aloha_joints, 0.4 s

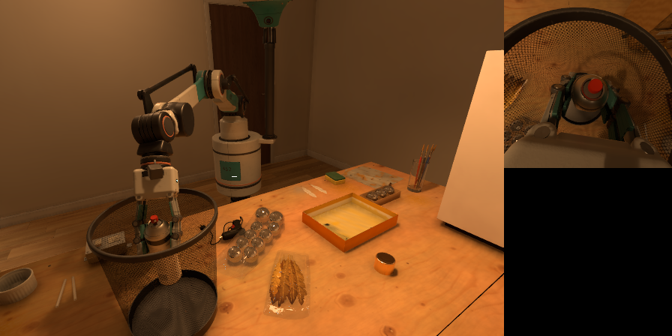R joints -8 69 99 9 61 162, 1011 182 236, 46 21 -86, 41 -91 -1, 52. Torso joints 143. Camera 1367 499 578, -89 -26 -38, -27 96 -3
[-0.147, 1.206, 1.730, 0.162, 1.057, 2.829, 0.43, 0.143]

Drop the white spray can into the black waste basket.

[-0.153, 1.330, 1.775, 0.140, 1.092, 2.842, 0.35, 0.143]
